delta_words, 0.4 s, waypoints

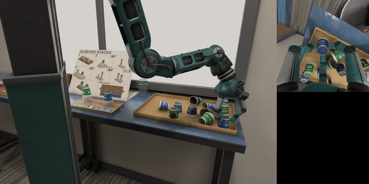R 332 307 618, 0 100 0, -88 0 47, 37, tips 0 -27 152, 24 14 152, -23 13 152. Base. Camera 356, 0 31 95, 100 1 0

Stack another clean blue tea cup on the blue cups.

R left 1 up 22 away 1 close 19t500503500i498499500m503498499 B500500500
